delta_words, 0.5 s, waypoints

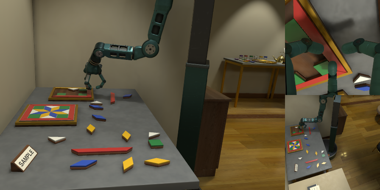R -260 379 1423, 0 100 0, 68 0 -74, 37, tips 0 -26 136, 23 13 135, -23 13 135. Base. Camera 419, 2 27 96, 100 -7 0

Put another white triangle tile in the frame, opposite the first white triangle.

R right 41 down 11 near 134 ccw 22 open 2t500499501i501501501m499500501 B500500500
